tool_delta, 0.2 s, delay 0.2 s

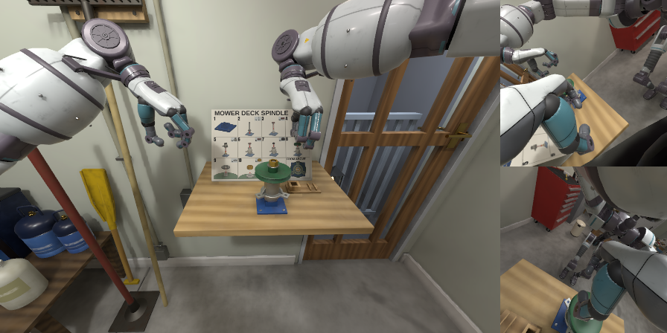R 137 161 429, -1 100 -2, 5 -2 -100, 23, tips 24 28 134, 25 89 135, 8 54 93. L -210 162 419, 0 100 1, -97 0 23, 24, tips 24 -28 133, 25 -89 135, 9 -54 93. Camera 381, 0 47 88, 100 0 0

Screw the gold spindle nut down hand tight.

R536509486499500520500t500500500i500500500m500500499 L500500500500500500501t500500500i500500500m500500500
